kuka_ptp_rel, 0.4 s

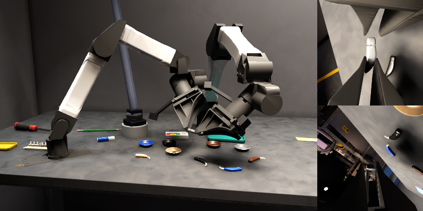R joints 75 30 85 61 147 32, 281 28 95, 82 -18 -54, -30 67 -68, 19. L joints 23 31 87 66 45 25, 329 42 93, -31 -63 -71, -17 77 -61, 13. Camera 907 -462 321, -83 52 -20, 53 85 0

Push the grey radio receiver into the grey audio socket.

R: PTP_REL {A1 -0.97, A2 -1.13, A3 0.31, A4 -2.16, A5 -2.26, A6 -3.10}
L: GRIP(9.7)
